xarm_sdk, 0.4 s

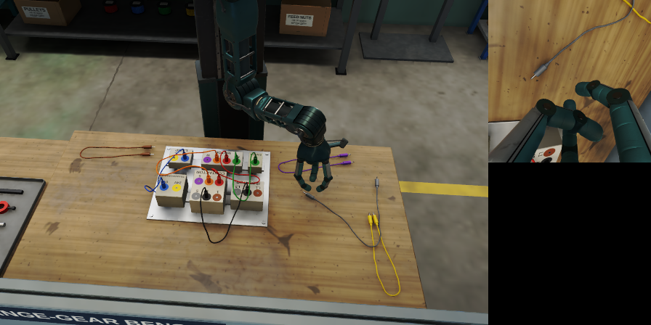R 332 178 939, 39 3 -92, 84 -43 34, 27, tips 0 30 106, 16 9 152, -15 9 152. Base. Camera 962 -138 1866, -63 11 -77, 17 99 0
arm.set_servo_cartesian([332.4, 178.1, 939.3, 159.9, -11.0, 66.9])
arm.set_gripper_position(154)
arm.move_thumb(0.0, 29.7, 106.2)
arm.move_index(15.5, 8.9, 152.3)
arm.move_middle(-15.1, 8.7, 152.1)
base.move(0.0, 0.0, 0.0)

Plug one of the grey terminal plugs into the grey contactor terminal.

arm.set_servo_cartesian([311.8, 177.6, 904.7, 179.5, -0.7, 44.4])
arm.set_gripper_position(150)
arm.move_thumb(0.0, 29.5, 106.2)
arm.move_index(15.3, 8.7, 152.0)
arm.move_middle(-15.0, 8.6, 151.8)
base.move(-0.1, 0.0, 0.0)
